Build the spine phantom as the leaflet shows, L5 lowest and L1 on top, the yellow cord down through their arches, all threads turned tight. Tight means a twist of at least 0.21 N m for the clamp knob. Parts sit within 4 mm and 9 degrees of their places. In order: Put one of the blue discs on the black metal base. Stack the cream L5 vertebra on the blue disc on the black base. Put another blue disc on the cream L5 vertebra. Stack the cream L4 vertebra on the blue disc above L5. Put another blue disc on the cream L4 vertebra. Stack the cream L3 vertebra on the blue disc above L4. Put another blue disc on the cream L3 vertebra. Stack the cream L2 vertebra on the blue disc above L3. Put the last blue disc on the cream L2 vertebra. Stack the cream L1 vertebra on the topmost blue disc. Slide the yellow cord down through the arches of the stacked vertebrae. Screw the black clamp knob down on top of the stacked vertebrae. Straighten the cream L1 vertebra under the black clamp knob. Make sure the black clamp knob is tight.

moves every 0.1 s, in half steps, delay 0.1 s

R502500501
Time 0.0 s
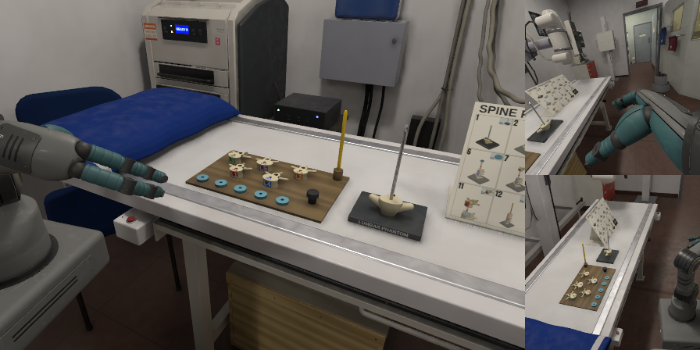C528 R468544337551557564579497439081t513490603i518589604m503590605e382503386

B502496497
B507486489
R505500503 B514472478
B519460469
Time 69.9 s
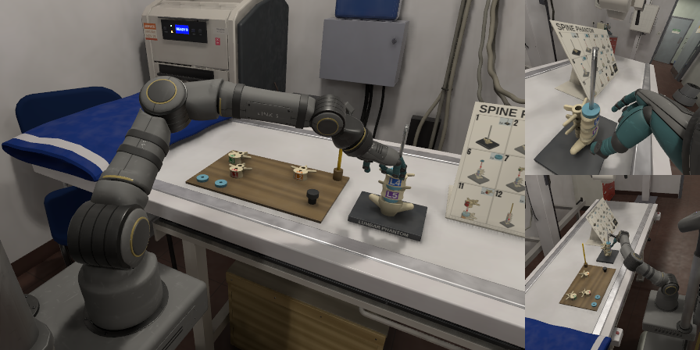C528 R572594430528583548587499451042t513502604i513577606m506536562e457553423

R408518581500504500500
R408516581502506501500e406542528
R408516581503506499500e411550524
R410518582e415554517
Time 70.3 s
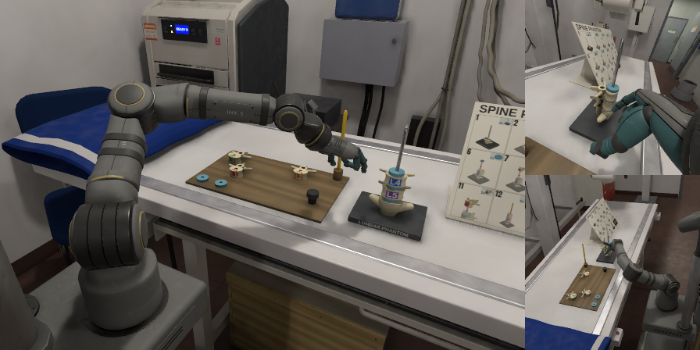C528 R555597445530583548586499449042t513502604i513577606m506536562e439558428

R408518581503504499500e420558511
R410518582502504501500
R408518581502504501500
R410518582500504500500
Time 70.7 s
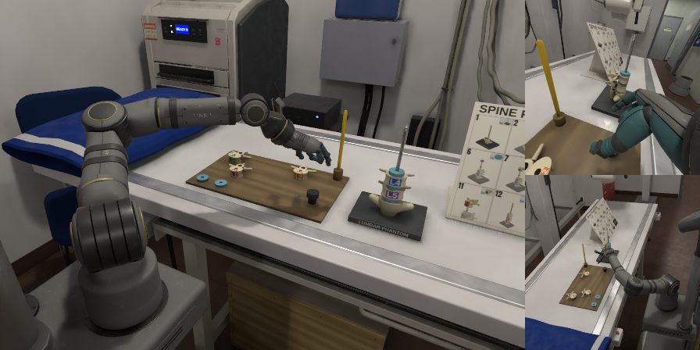C528 R537600461532582548584499446042t513502604i513577606m506536562e423569431

R408518581503504499500
R410518582503504499500
R409518580503504499500e464552494
R411516581502504501500
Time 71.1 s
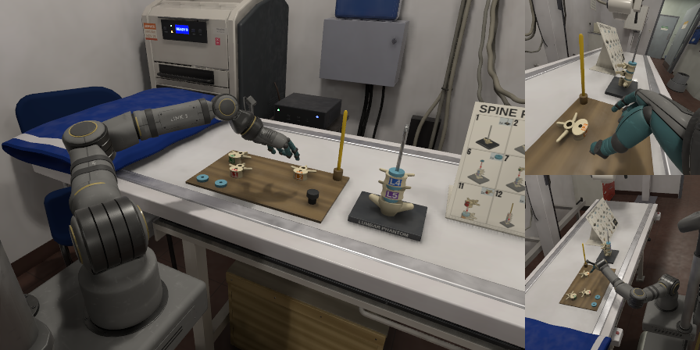C528 R519604476534581548583499444042t513502604i513577606m506536562e412579429

R408518581502504501500
R408518581502504501500
R408518581503504499500
R413520580503506499500e507528504
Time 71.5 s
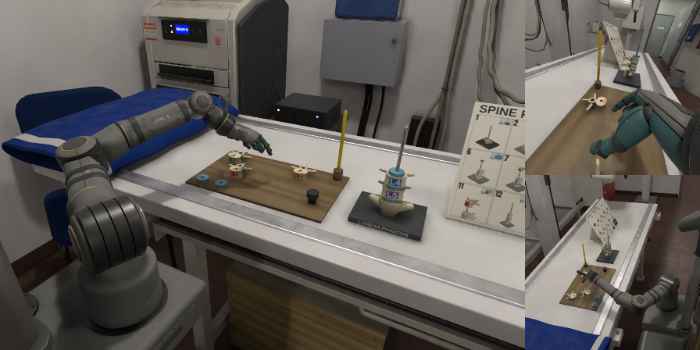C528 R501607492535580548581499441042t513502604i513577606m506536562e408587428

R417524578503506499500e519528512
R431530567e524520515
R452534550502502501500
R473530531
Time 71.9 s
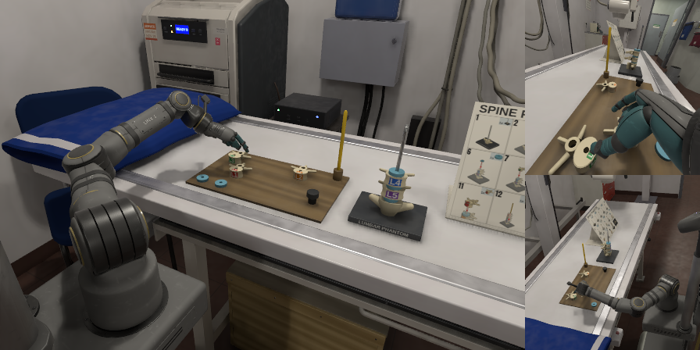C528 R485612506538579547579499438042t513502604i513577606m506536562e411592430

R490522515
R498510506
hold
R503500499500500500500
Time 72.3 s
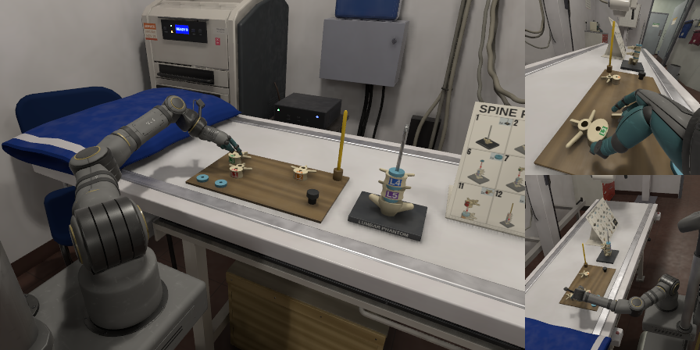C528 R482616511538579548578500438042t513502604i513577606m506536562e413593431

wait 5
R504500498
hold
hold
hold
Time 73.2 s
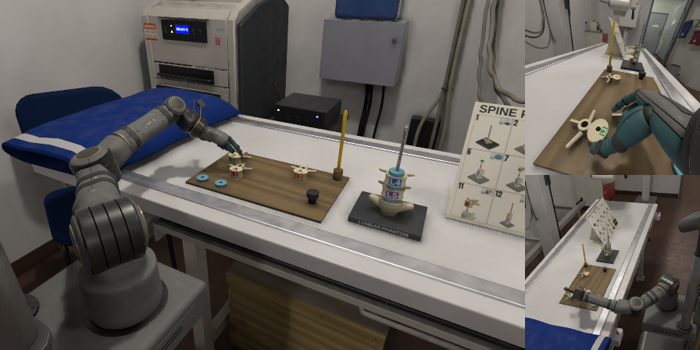C528 R482617511538579548578500438042t513502604i513577606m506536562e413593431

R505508503
R507520507
R511532512
R512536515502502501500
R510528511
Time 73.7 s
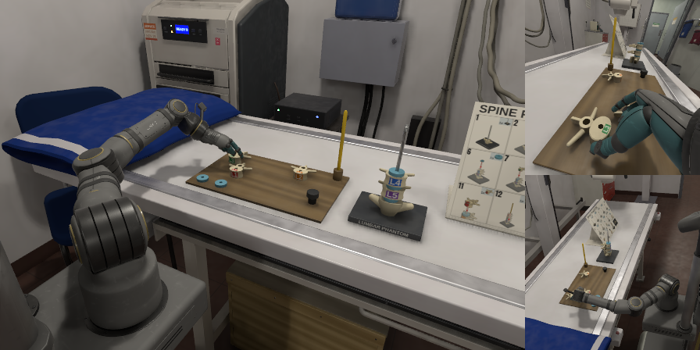C528 R483620512538579547578500438042t513502604i513577606m506536562e414594432

R506516506
hold
hold
hold
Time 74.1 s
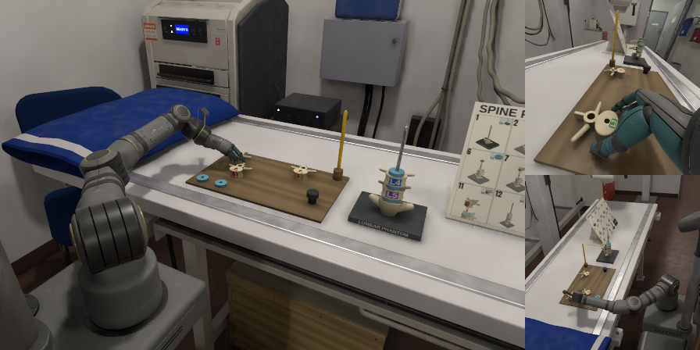C528 R484624514538579548578500437042t513502604i513577606m506536562e417596433

R503500499t500503500i500499500
R503502499498500499500t500509500i500493500
Rt500512500i500489500
Rt500511500i500490500
R501500498t500509500i500490500
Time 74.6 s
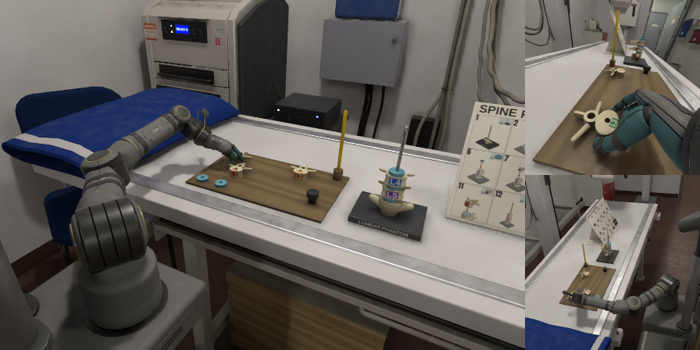C528 R484624514539579547578499437029t513511604i513569606m506536562e417596433

Rt500502500i501497500
Rt500508499i501491499m500500498
R503494499t501514497i502485497m500500497
R503482499
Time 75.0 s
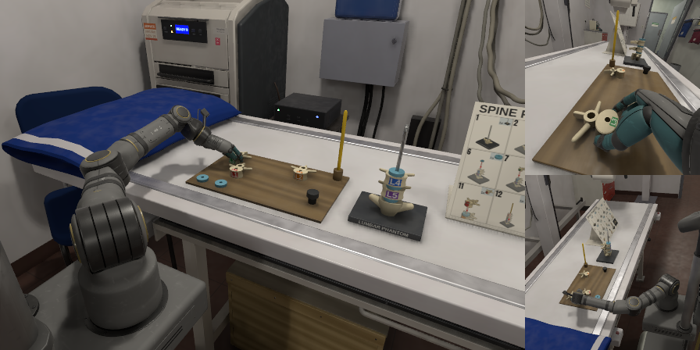C528 R484624513539579547578499437027t513512605i513567606m506537561e417596433

R510462492500498500500t501518497i501483497m500500497
R523444482m500500497
R543436466502496501500
R566438449502496501500m500500497e482476491
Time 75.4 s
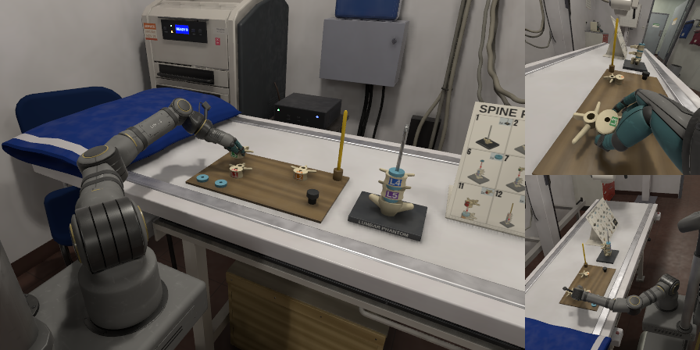C528 R487617511538579547578499438026t513513604i513566605m506537557e416593433

R581442436500494500500e487480494
R586444432501494498500
R587444430501494498500m500500498
R589444431501494498500
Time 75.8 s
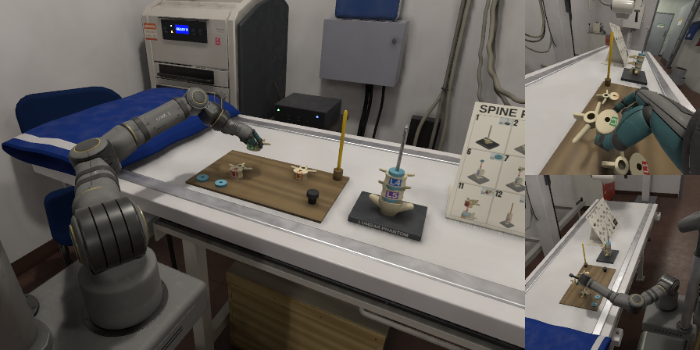C528 R501606500536579550581500441026t513513604i512566605m506537555e413588431

R589444431500494500500
R589446431500494500500m500501499
R588446433501494498500e529454502
R588446433501494498500e537454502
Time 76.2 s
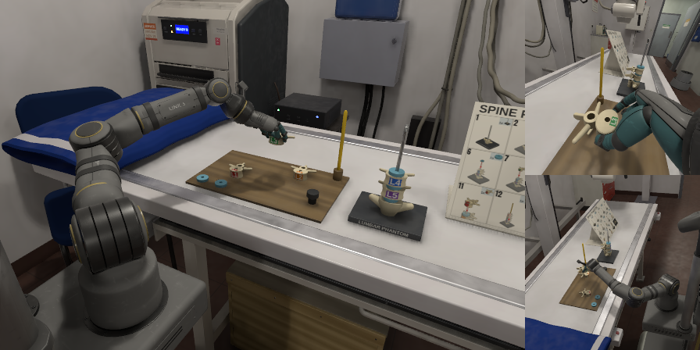C528 R518596487534579551583500445026t513513604i512566605m506537553e416579431

R586444432501494498500e543448499
R587444430501494498500e551442495
R587444430501494498500e556442491
R588444433500494500500e562444488
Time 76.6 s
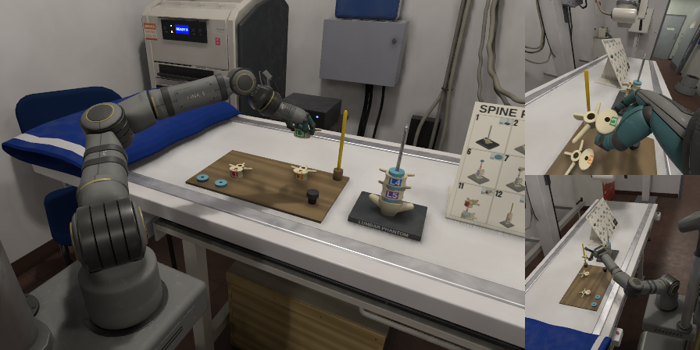C528 R534585474532578553586500448026t513513604i512566605m506538553e424569431

R588444433500492500500e571446486
R588446433501492498500
R587446430501494498500
R586444432501494498500
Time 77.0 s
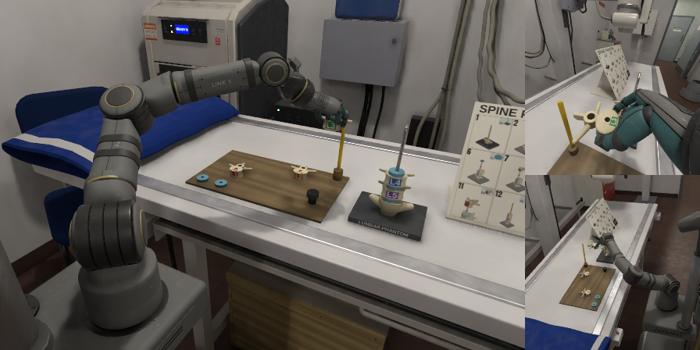C528 R551575462530578555588500453026t513513604i512566605m506538553e437558428

R586444432501494498500
R586446432503494499500
R589454431503494499500e591482461
R590464429501494498500e594492460
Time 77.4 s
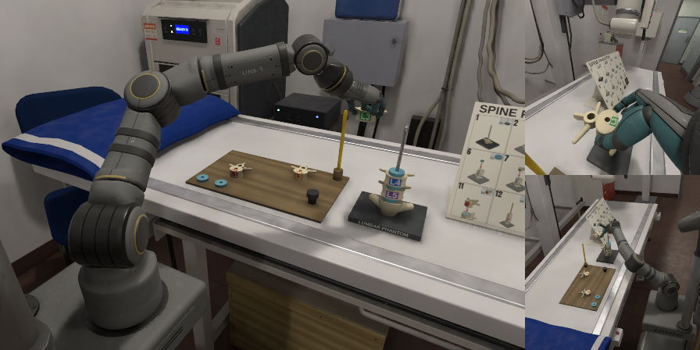C528 R567565449527578557590500456026t513513604i512566605m506538553e453551422

R580480437501494498500e584500461
R564490448e566502466
R544498464501496498500
R526500481
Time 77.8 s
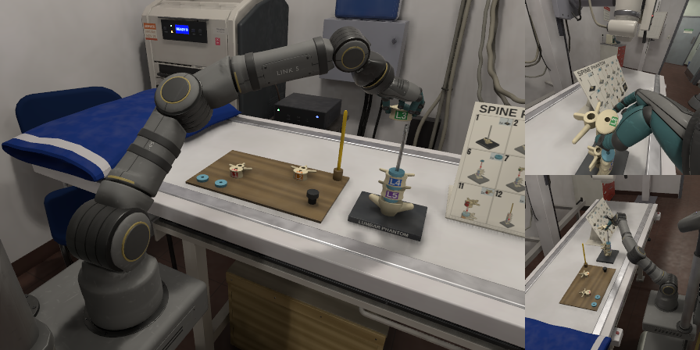C528 R582561438526577558591500459026t513513604i512566605m506538553e469550415

R513500491
hold
hold
hold
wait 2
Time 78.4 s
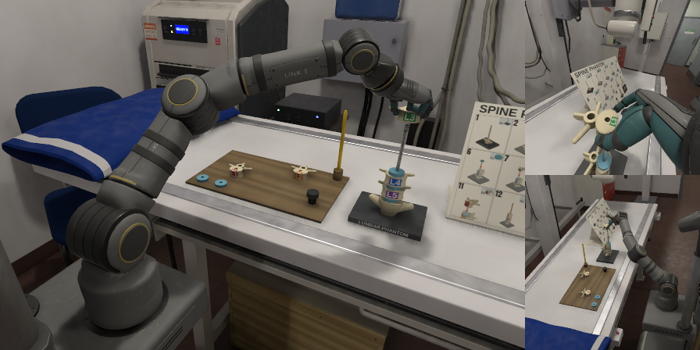C528 R584561436526577558592499460026t513513604i512566605m506538553e472550413

hold
hold
R499500502
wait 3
R498502499502504501500
R498504499503506502500
R500506500504508500500
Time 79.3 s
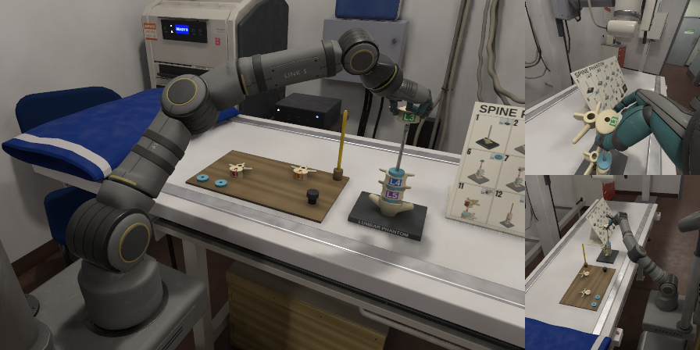C528 R584561436526577558591500460026t513513604i512566605m506538553e472550413

R500510500503506499500
R500514500
R500516500500502500500
R500524500
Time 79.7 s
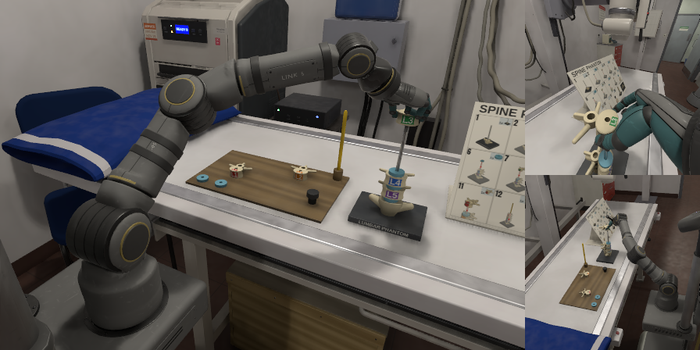C528 R584563436528576559590501456026t513513604i512566605m506538553e471551414

R500532500
R500554500
R500574500
R500590500e490514520
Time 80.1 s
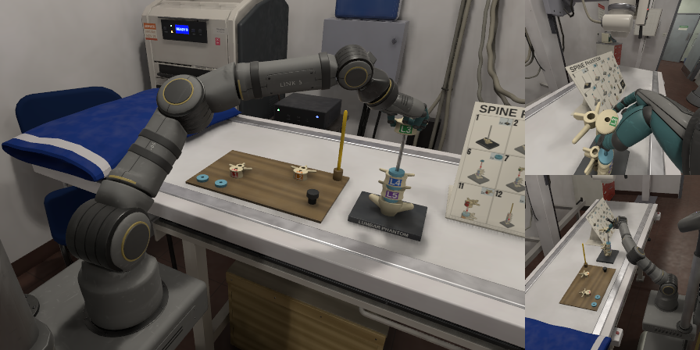C528 R584569436528576558590501456026t513513604i512566605m506538553e469551416

R500594500
R500582500
R500562500
R500538500
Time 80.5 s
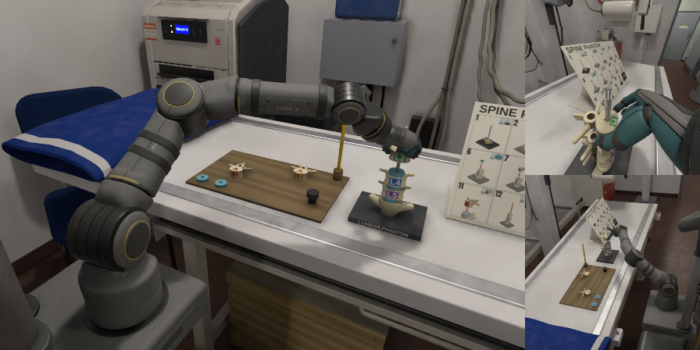C528 R584586436528576558590501456026t513513604i512566605m506538553e468553419

R500520500
hold
R500502500
hold
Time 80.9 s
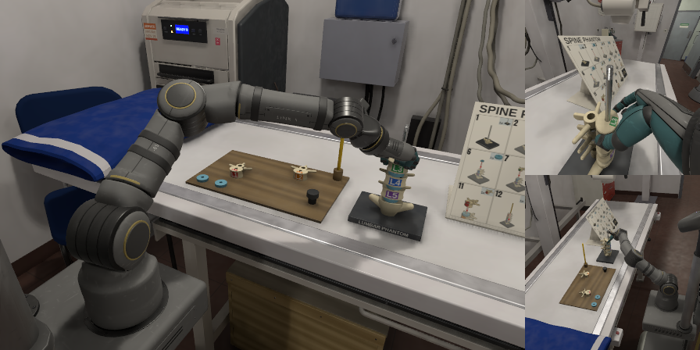C528 R584592436529576558590501456026t513513604i513566605m506538553e468554419

hold
Rt501509499i501491499
Rt499500500i499500500
Rt500499500i500501500
Rt500499500i500501500
Rt500498500i500502500
Rt500497500i500502500
Rt500491500i500508500m500499504
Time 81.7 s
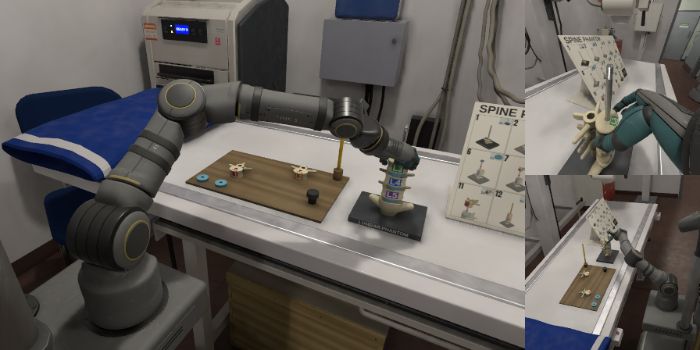C528 R584592436528576558590501456030t513510605i512569605m506538553e468554419

Ri500507500m500499506
Rm500499506
Rt500498500m500500505
R497498493m500500504
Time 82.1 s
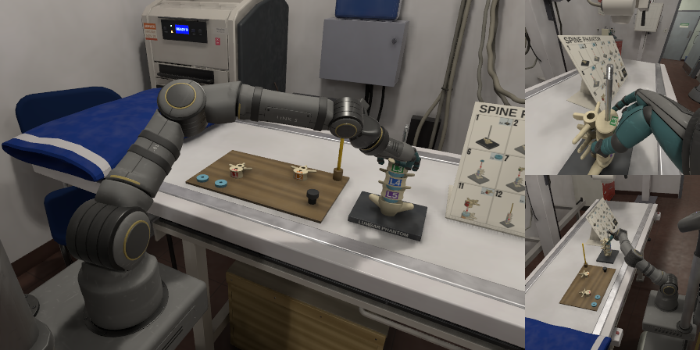C528 R584592436528576558590501456041t513503605i512576605m506536559e468554419

R494496484
R483490468
R469486452e471468486
R452490455
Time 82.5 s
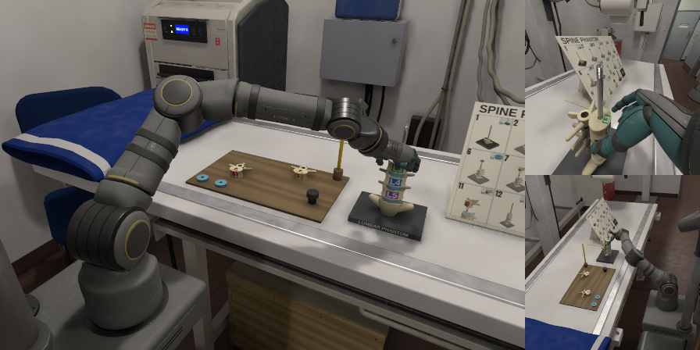C528 R582591432528576559590501456042t513502605i512576605m506536562e466552418

R435500480499496502500
R420512511497492501500
R405520534496490502500e417472492
R397526546496490502500e412480493
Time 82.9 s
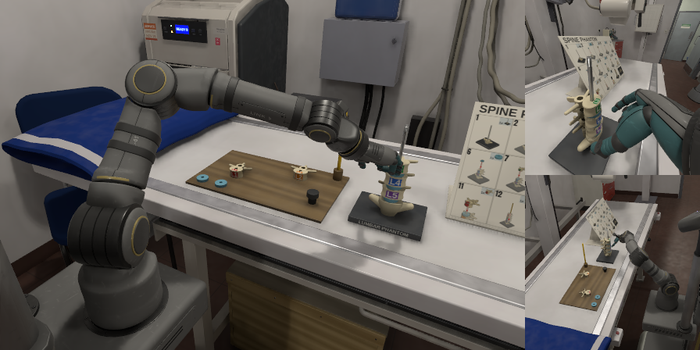C528 R569591429527576559591500458042t513502605i512576605m506536562e456544415

R394528551496490502500e410486492
R394528551496488502500e411492491
R394528551496488502500
R394528551496490502500
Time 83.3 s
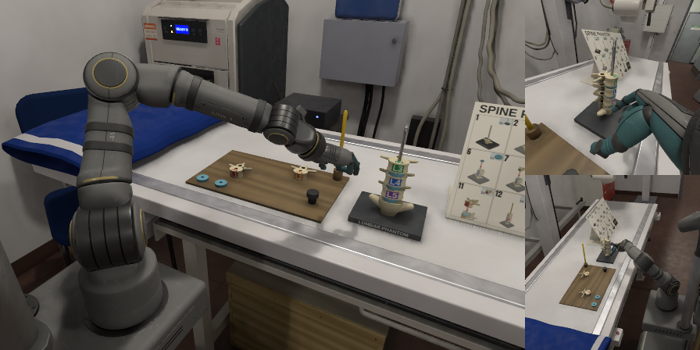C528 R548597439522578559594500465042t513502605i512576605m506536562e439541413

R394528551496490502500
R396528552497488501500
R396526552497488501500
R394526551496488502500e408544491
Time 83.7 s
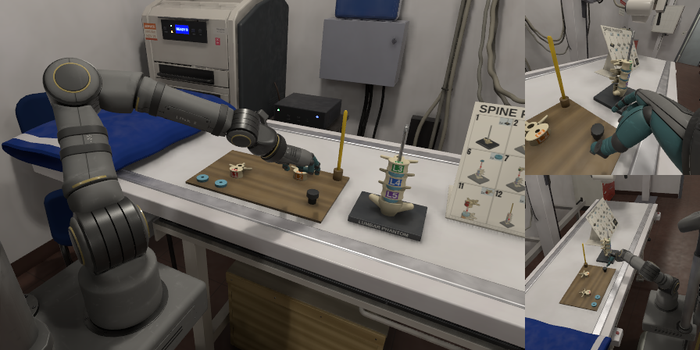C528 R527602448518579558596500471042t513502605i512576605m506536562e422543411

R394526551496490502500
R395528549496490502500
R397528550496490502500
R397528550496488502500
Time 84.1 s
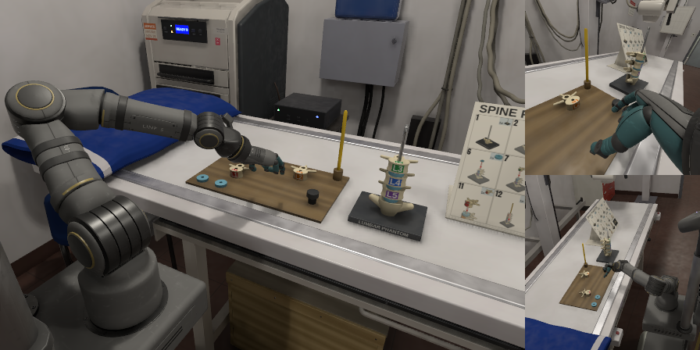C528 R507607458513581558597500478042t513502605i512576605m506536562e405553409

R396528552497488501500
R397530550496488502500
R402534549496488502500
R421538542496490502500
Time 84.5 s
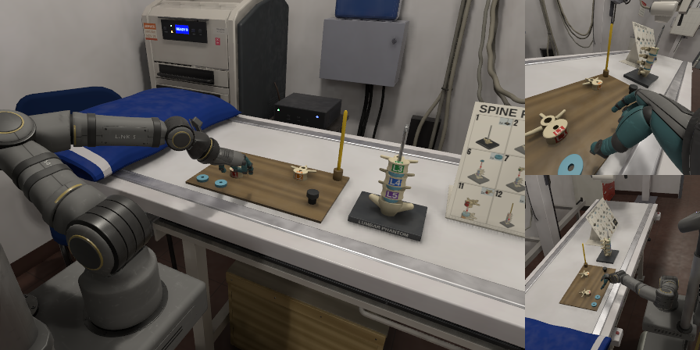C528 R487613467509582556599500485042t513502605i512576605m506536562e392564403

R445540534497492501500e479536489
R470532521e489524498
R488522511499496502500e496510502
R498510503e501500503
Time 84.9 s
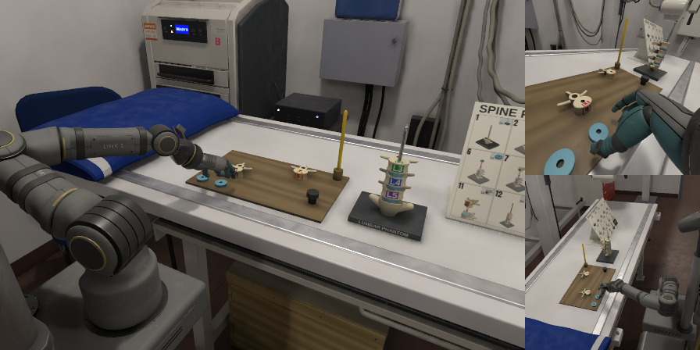C528 R476620473506583555599500489042t513502605i512576605m506536562e386571399

R502504501e502498501
Re500498500
hold
hold
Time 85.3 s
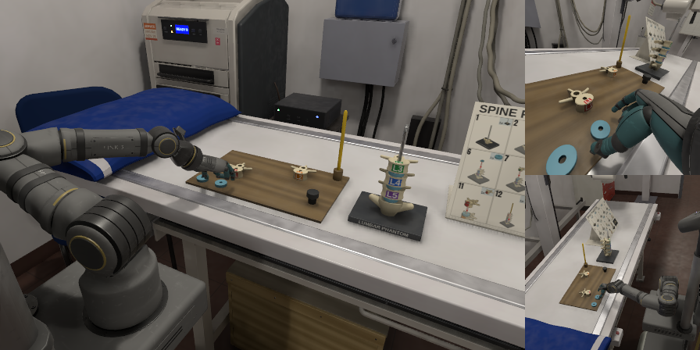C528 R476620473505583555600500490042t513502605i512576605m506536562e386571400

hold
hold
hold
R504500500
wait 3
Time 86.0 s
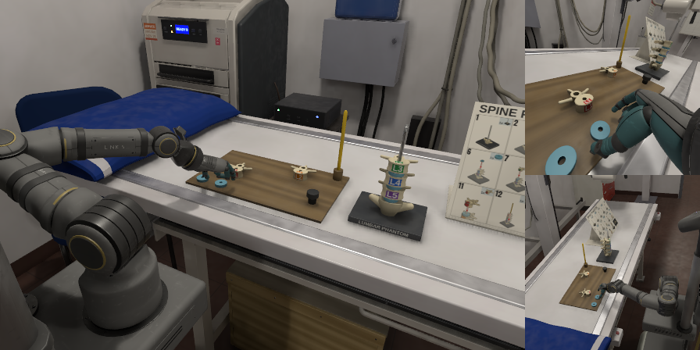C528 R476621473505583555600500490042t513502605i512576605m506536562e387571400

R502506504t500502500i500498500
R503514507t500504500i500495500
R504522509
R502524511t500501500i500498500
R502518508t500507500i501494500m500500499
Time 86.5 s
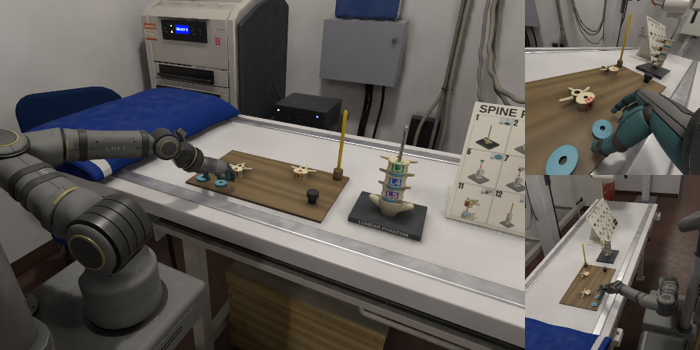C528 R477623474505583555600500490037t513505605i512573605m506536562e387571401

R501510506t500499500i500499500m499500500
Rt500506500i500493500m500500499
R502502501t500499500i500502500m500500501
hold
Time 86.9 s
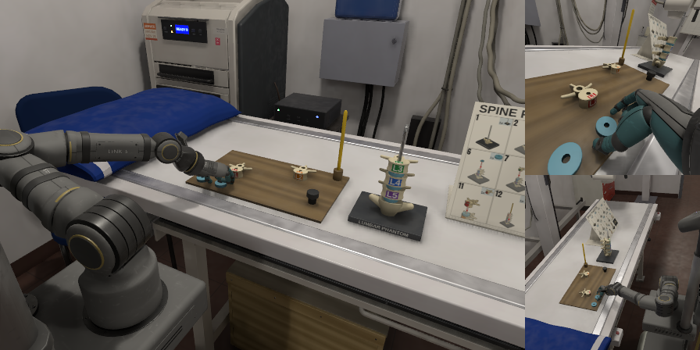C528 R477625476505583555600500490032t513508605i513569605m505536562e387572403

Ri500504500
hold
Rt500505500i500494500
R503502499t500511500i500489500
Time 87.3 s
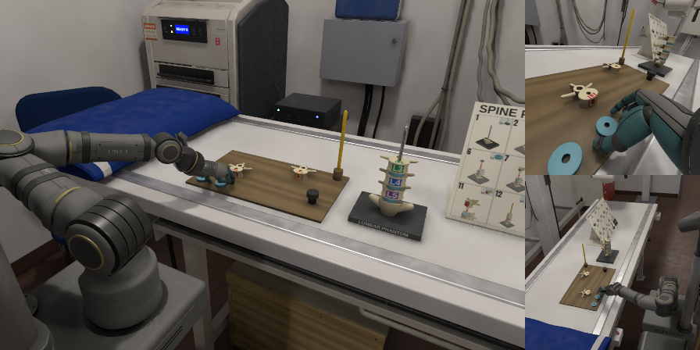C528 R477626476505583555600500490034t513508605i513571605m505536562e388572403

Rt500512500i500489500
Rt500511500i500489500
Rt500503500i500498500
Rt500503499i501494499m500500499
Rt500509498i501489497m500500497
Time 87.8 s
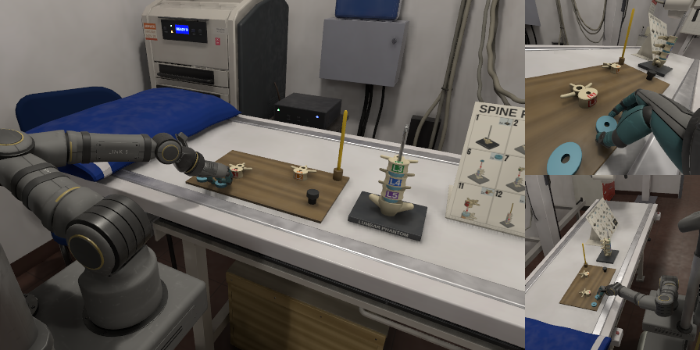C528 R477626476505583555600500490020t513517605i512562606m505536562e388572403

R502498501t501513497i502485496
R503488499i502487497m500500497
R507474497501502498500t501515497i502485497m500500497
R524456492t500511498i501490498
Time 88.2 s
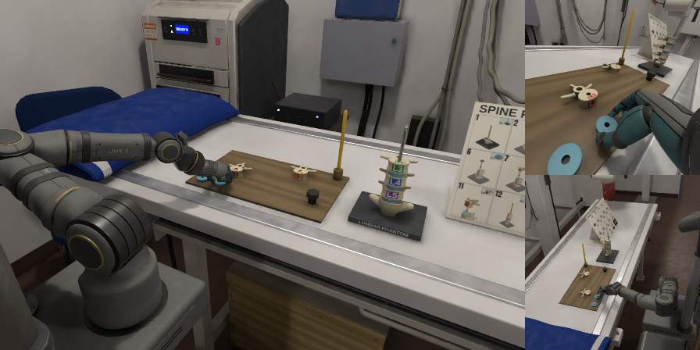C528 R477625476505583555600500490019t513517605i513560605m506536559e388572403

R547442482500506500500t500508498i500491498m500500497
R574438474500508500500
R590440467500510500500m500500497
R599442464500510500500t501508499i501493499e550460537
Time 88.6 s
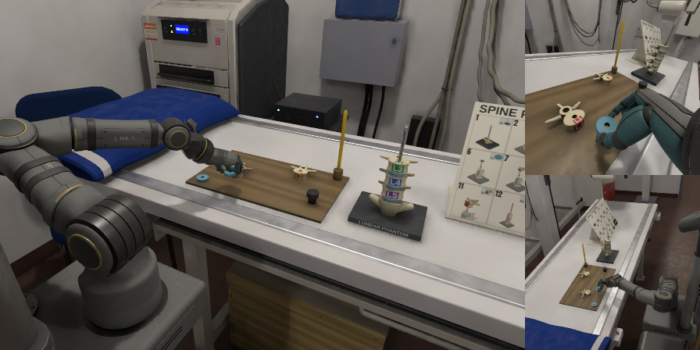C528 R486614472508583555599500486019t513516604i512559605m506537556e390567404

R602440463500512500500m500501499
R603440461500512500500
R602440463500512500500t500508499
R600442462500510500500
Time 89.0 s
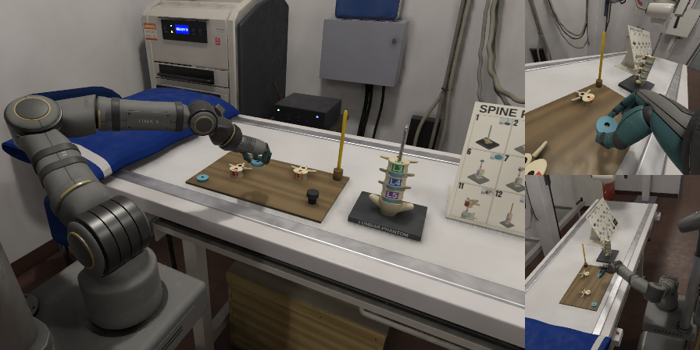C528 R506603465511583554598500479020t513516604i512560606m506537554e401560411

R600442462501510498500
R601442460501512498500
R600442462500512500500
R601442465500512500500e579482524
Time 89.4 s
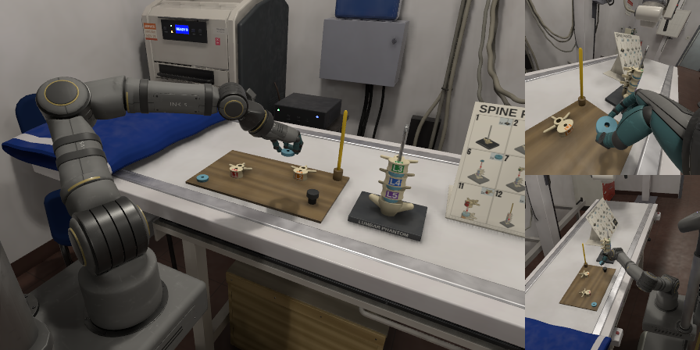C528 R525592458515583553596500472020t513516604i513560606m506537554e414553416

R602442463500510500500e581486521
R600442462501510498500i501492498
R600442462501510498500t500510499i501490498
R599442464501512498500t500511498i501489497m500500499
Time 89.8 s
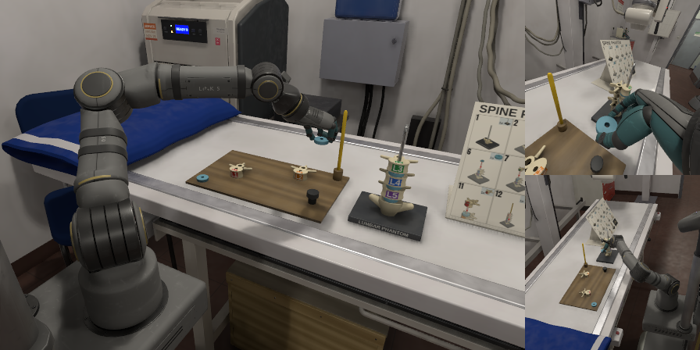C528 R544581451519583552594500466020t513516605i513560605m506537554e430549420

R602440463501512498500t501513497i502488497
R600440462500512500500t501514497i502487497
R600442462500510500500t501516497i502486497
R600450462501510498500e608516483
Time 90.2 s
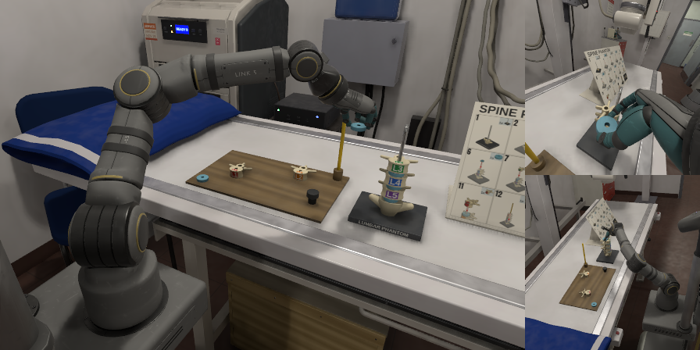C528 R563569444523583550591500459019t513517604i513559605m506537553e449548420

R596458464501510498500t501515497
R581474469501508498500i502485496m500500499
R563488476501506498500
R539498484501504498500
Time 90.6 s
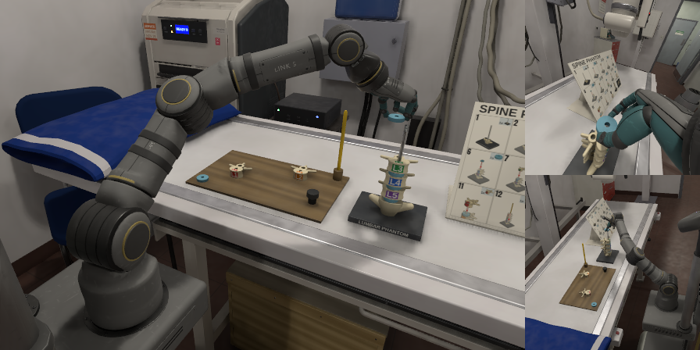C528 R580563437526583549588500453019t513517605i513560605m506537553e469551416

R521500492
R508500498
hold
hold
